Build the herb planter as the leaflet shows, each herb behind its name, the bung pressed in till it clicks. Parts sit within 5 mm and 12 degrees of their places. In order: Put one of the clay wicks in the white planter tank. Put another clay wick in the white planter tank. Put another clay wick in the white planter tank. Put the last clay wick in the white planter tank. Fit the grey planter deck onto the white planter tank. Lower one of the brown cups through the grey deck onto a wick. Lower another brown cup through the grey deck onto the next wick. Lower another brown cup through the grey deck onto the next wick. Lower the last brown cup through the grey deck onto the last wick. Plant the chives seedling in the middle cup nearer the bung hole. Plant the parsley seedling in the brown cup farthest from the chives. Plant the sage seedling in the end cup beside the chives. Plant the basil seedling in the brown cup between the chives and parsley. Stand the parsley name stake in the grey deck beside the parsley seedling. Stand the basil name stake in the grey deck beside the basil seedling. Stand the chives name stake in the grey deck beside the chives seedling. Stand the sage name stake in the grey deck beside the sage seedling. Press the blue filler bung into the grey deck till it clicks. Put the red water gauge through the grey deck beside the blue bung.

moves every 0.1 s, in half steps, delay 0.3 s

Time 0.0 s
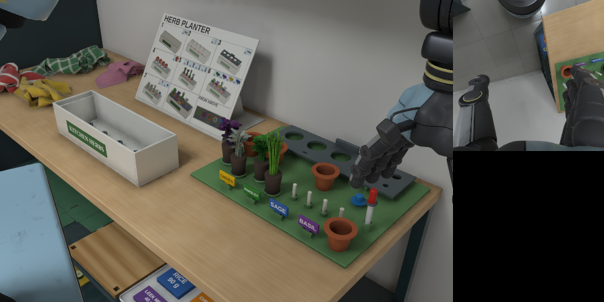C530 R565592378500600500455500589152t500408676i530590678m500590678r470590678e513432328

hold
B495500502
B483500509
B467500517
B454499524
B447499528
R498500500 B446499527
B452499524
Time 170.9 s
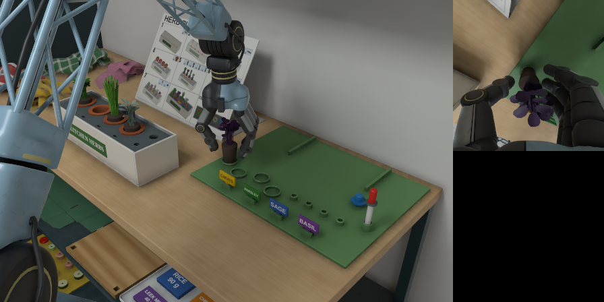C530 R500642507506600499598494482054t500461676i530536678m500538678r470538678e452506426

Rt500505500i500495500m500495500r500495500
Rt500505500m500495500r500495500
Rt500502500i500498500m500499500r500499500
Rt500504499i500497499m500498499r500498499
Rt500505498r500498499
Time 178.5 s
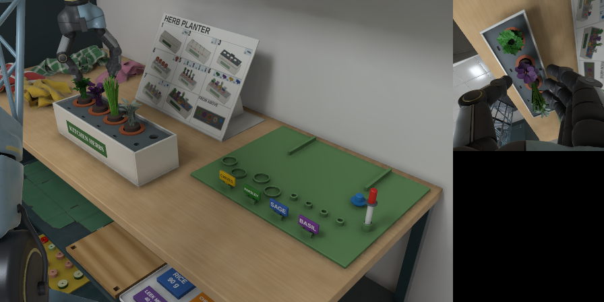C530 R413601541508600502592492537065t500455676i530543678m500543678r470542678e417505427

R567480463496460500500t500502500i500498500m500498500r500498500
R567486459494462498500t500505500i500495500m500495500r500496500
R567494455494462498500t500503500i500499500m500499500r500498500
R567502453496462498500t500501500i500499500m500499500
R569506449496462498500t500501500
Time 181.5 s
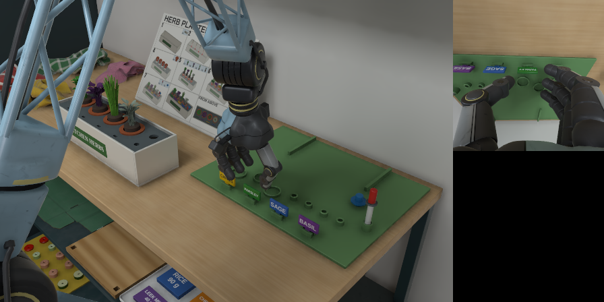C530 R513639465512598516430497571055t500460676i530539678m500538678r470538678e470484386

hold
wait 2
R500512502502500500500
R500522504502500498500t500501500i500498500m500498500r500498500
R500526502t500503500
R500520502t500501500m500499500
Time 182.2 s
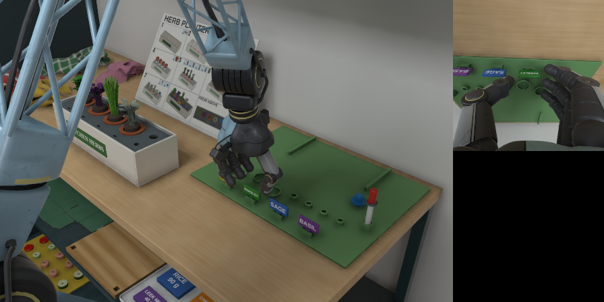C530 R513641465513598516430497571055t500460676i530539678m500538678r470538678e471485387

R500514500
R500508500
hold
hold
Rt500502500i500498500m500498500r500498500
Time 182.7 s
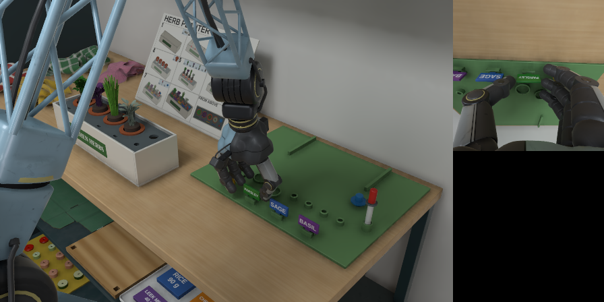C530 R513646466513598517430497571052t500461676i530537678m500537678r470537678e472487391

R500502498t500506500i500495500m500495500r500494500
R502502498t500509500i500491500m500491500r500491500
Rt500506500i500495500m500495500r500495500
Rt500500499i500495500m500500499r500495500
Rt500504499i500499500m500496499r500499500
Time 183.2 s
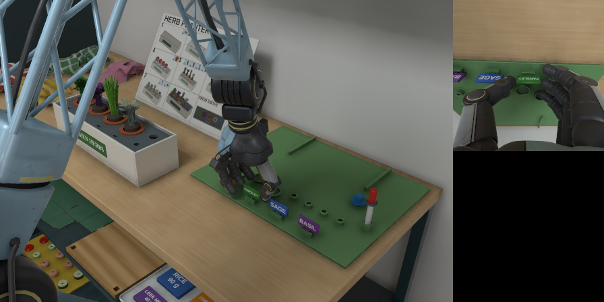C530 R513646465513598517430497571046t500465677i530531678m500534679r470530678e472487391

Rt500511497i500496499m500492498r500496499
Rt500518495i500493498m500489498r500493498
Rt500519494i500492497m500487497r500492497
Rt500517495i500494498m500485497r500494498
R502498498t500514496m500481496r500496499
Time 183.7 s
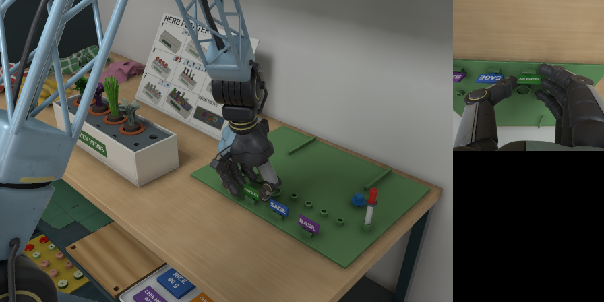C530 R513646465513598517430497571045t500468676i530526677m500536679r470526677e472487391

R502498496i500498500m500479495
R502500496m500478495
R502500498
R502500498
hold
